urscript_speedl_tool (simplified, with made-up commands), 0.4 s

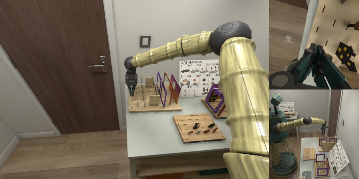R -21 562 689, 0 100 0, 100 0 5, 2. Base. Camera 673, 0 61 79, 100 0 0

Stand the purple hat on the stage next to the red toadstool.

speedl(in_tool([-0.117, 0.137, -0.117, 0.01, 0.01, -0.57]), a=5)
rq_move(255)
set_base([0.000, 0.000, 0.000])
